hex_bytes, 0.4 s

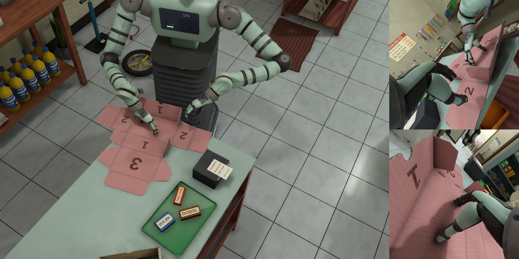R -194 1368 1022, 2 100 -2, 76 -2 -65, 81, tips 14 -10 104, 18 87 105, 3 86 103. L 12 1282 1029, -28 95 -15, 78 32 53, 50, tips 13 -10 105, 17 -72 106, 3 -72 105. Base. Camera 2180, 1 80 59, 100 -2 0

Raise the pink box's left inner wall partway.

8038037FF80080080000080080080080080080080080080067EA01800A326435C992C8077977F680185E7FB8008367FB800800800
